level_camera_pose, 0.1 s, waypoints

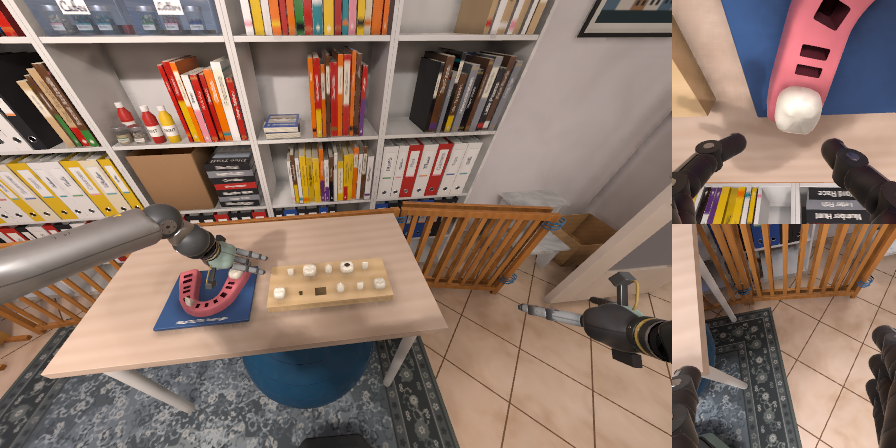R 505 479 255, 9 73 67, 100 -5 -8, 126, tips 0 -75 145, 23 74 147, 0 74 147, -23 74 147. L -333 593 476, 3 91 42, -100 1 6, 58, tips 0 38 145, 23 -100 132, 0 -37 147, -23 -100 132. Base. Camera 1441, 0 66 75, 100 0 0
R626620314509573567600495492126t500500500i500500500m500500500r500500500 L417648369503591542400501506058t500500500i500500500m500500500r500500500 B500500500

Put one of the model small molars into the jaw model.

R626620314509573568600495492126 L420646367509591540402501522059i500498497r500498497
